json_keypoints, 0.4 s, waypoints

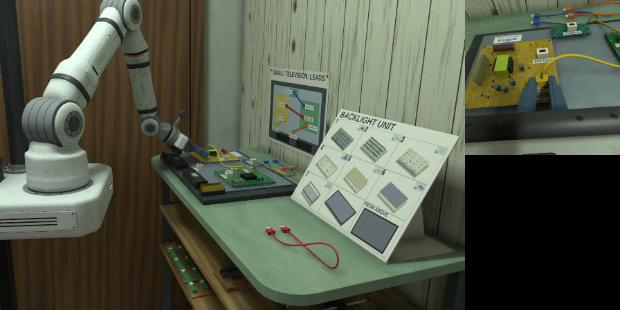R 460 423 60, 84 19 -51, 22 -98 -1, 17. Base. Camera 330 -1092 426, 15 96 -24, 99 -15 2
{"arm": {"points": [359.6, 400.2, 121.4, 455.9, 441.2, 60.0, 464.0, 405.3, 59.7]}, "base": [0.0, 0.0, 0.000]}

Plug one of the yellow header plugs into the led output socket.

{"arm": {"points": [359.6, 400.2, 121.1, 454.8, 446.6, 59.8, 465.3, 400.0, 59.5]}}
